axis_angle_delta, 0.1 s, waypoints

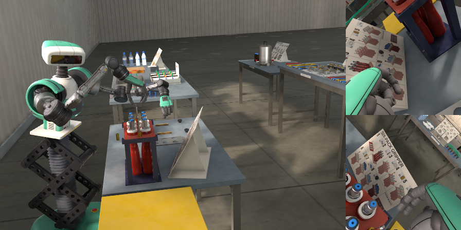R 566 -288 410, 0 -1 -100, 84 54 -1, 32, tips 15 23 124, 23 70 125, 7 70 126, -10 40 66, -22 39 60. L 590 198 177, 0 -1 -100, -30 95 -1, 22, tips 16 -21 106, 17 -71 107, 6 -43 74, -10 -40 65, -21 -39 59. Base. Camera 1014 -1834 799, -17 94 -28, 99 16 -5

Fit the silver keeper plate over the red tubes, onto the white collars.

right position: 0.0 0.0 0.0; rotation: -0.36 -0.93 -0.05 0.2; gripper: 3.3; thumb: 0.0 -0.1 0.0; middle: 0.0 0.0 0.0; ring: 0.0 0.0 0.0; little: 0.0 0.1 -0.1
left position: -0.2 4.1 -7.0; rotation: 0.57 -0.24 0.79 1.0; gripper: 2.3; thumb: 0.1 0.1 0.0; index: 0.0 -0.2 0.0; middle: 0.0 0.0 0.1; ring: 0.0 0.0 0.1; little: 0.0 0.0 0.1
base: 0.0 0.0 0.0
